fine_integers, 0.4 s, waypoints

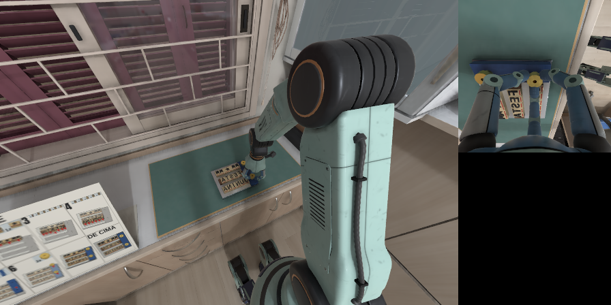R 372 -84 58, 0 0 -100, -88 48 0, 21, tips 0 -18 145, 16 9 145, -16 9 145. Base. Camera 49 179 685, 60 -26 -75, -40 -92 0
37163,-8400,5850,-15974,27022,-1,2066,0,-1842,14505,1597,866,14524,-1613,886,14546,0,0,0

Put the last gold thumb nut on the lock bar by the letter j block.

37176,-8388,5638,-9812,29816,-22,556,0,-1022,14213,606,449,14120,-578,201,14047,5,2,0
